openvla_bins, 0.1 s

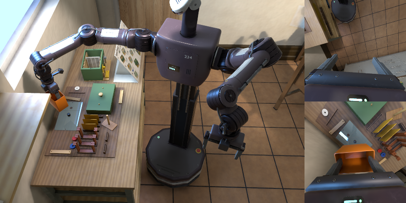R -583 -38 1528, 1 63 77, 73 52 -44, 82. L 258 185 961, 1 63 78, 93 29 -24, 110. Base. Camera 2266, -1 -63 -77

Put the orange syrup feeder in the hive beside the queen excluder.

128 127 128 128 128 128 196 128 127 128 128 128 128 255 126 127 128
